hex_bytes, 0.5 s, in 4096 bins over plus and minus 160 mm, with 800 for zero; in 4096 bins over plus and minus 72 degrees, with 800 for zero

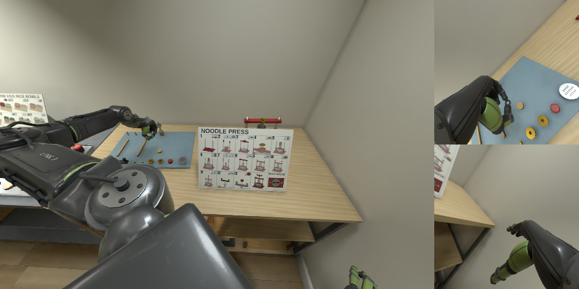R 356 573 27, 46 81 36, 64 -58 50, 96, tips 15 -12 123, 21 106 124, 4 106 125, -13 107 122, -28 104 102. L -340 492 592, 0 100 -1, -22 -1 -97, 3, tips 18 -33 107, 18 -58 108, 7 -44 67, -10 -42 60, -22 -41 55. Base. Head 51 43. Camera 645, 0 68 74, 100 0 0

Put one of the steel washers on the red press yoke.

7FF803805800800800000800800800800800800800800800800800800800800800D0B5D35CC801800860FF1800800800800800800800800800800800800800800800800800800800800
